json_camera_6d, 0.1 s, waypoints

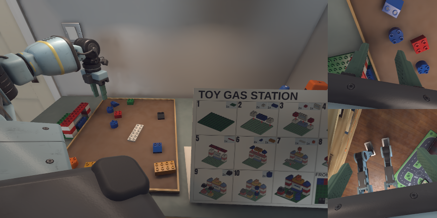R 250 243 84, 0 82 57, 60 45 -66, 110. L -295 -62 677, 0 83 56, 87 27 -41, 46. Base. Head 53 34. Camera 426, 0 -82 -57
{"right": {"position": [0.250, 0.243, 0.084], "rotation": [0.798, -0.342, 0.496, 0.602, 0.451, -0.658], "gripper": 0.110}, "left": {"position": [-0.295, -0.062, 0.677], "rotation": [0.493, -0.487, 0.721, 0.870, 0.275, -0.409], "gripper": 0.046}, "base": [0.000, 0.000, 0.000], "head": [0.924, 0.601]}

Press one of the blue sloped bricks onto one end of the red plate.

{"right": {"position": [0.250, 0.244, 0.084], "rotation": [0.798, -0.341, 0.496, 0.602, 0.452, -0.658], "gripper": 0.110}, "left": {"position": [-0.269, -0.075, 0.715], "rotation": [0.623, -0.439, 0.647, 0.782, 0.358, -0.510], "gripper": 0.046}, "base": [0.000, 0.000, 0.000], "head": [0.924, 0.602]}
